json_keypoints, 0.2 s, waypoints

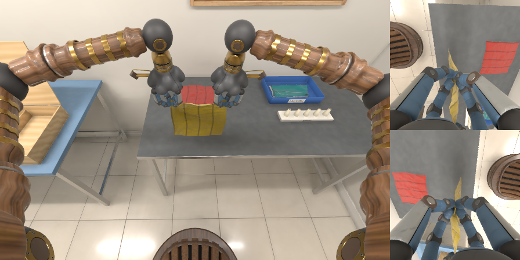R 640 -120 1151, 17 0 -99, -70 70 -12, 4, tips 0 -13 177, 12 1 177, 2 10 176, -11 -3 176. L 641 102 1152, 16 0 -99, 70 71 11, 0, tips 0 4 178, 13 -1 177, -1 -13 177, -13 0 178. Base. Head 0 52. Camera 113 0 1640, 61 0 -79, 0 -100 0
{"right": {"points": [619.9, -120.3, 1269.6, 648.1, -128.8, 1152.6, 631.5, -112.0, 1149.8], "thumb": [0.0, -13.1, 176.7], "index": [12.0, 0.9, 176.6], "middle": [1.7, 10.2, 175.9], "ring": [-10.9, -3.1, 175.9]}, "left": {"points": [622.1, 102.0, 1270.4, 648.3, 109.1, 1153.1, 634.3, 95.0, 1150.8], "thumb": [0.0, 4.1, 178.3], "index": [12.9, -0.7, 177.3], "middle": [-0.9, -13.4, 176.8], "ring": [-13.1, -0.5, 178.0]}, "base": [0.0, 0.0, 0.000], "head": [0.002, 0.909]}

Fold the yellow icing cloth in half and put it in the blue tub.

{"right": {"points": [625.7, -120.4, 1289.7, 651.8, -127.5, 1172.4, 637.8, -113.4, 1170.1], "thumb": [0.0, 2.5, 166.7], "index": [-12.0, -0.3, 160.3], "middle": [0.3, -12.4, 160.5], "ring": [11.4, -0.3, 160.4]}, "left": {"points": [627.8, 101.9, 1290.5, 653.3, 109.1, 1173.1, 639.3, 95.0, 1170.9], "thumb": [0.0, -15.1, 165.2], "index": [-13.4, 0.2, 160.2], "middle": [-0.3, 11.9, 159.7], "ring": [14.6, -0.2, 158.9]}, "base": [-0.4, 0.5, 0.000]}
